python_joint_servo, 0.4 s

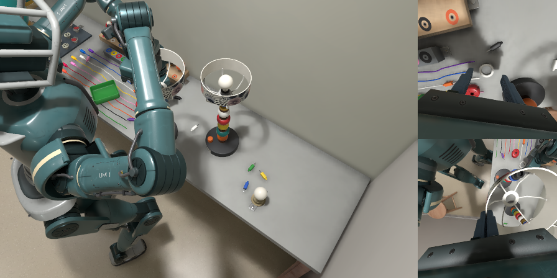R joints 141 42 -92 107 -39 106 -56, 291 -145 424, -6 6 -100, 77 64 -1, 2. L joints 110 27 -127 108 -80 59 69, 417 116 62, 0 0 -100, -5 -100 0, 62. Torso joints 321. Base. Camera 159 -678 1026, 27 45 -85, 85 -52 -1
right.servo_j([2.460, 0.729, -1.605, 1.867, -0.672, 1.842, -0.984])
right.gripper.move(0.002)
left.servo_j([1.921, 0.475, -2.221, 1.889, -1.393, 1.028, 1.209])
left.gripper.move(0.062)
torso.move(0.321)
base.move(0.000, 0.000, 0.000)

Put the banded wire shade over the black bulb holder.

right.servo_j([2.426, 0.507, -1.579, 1.860, -0.724, 1.729, -1.017])
right.gripper.move(0.000)
left.servo_j([1.922, 0.473, -2.219, 1.889, -1.392, 1.029, 1.209])
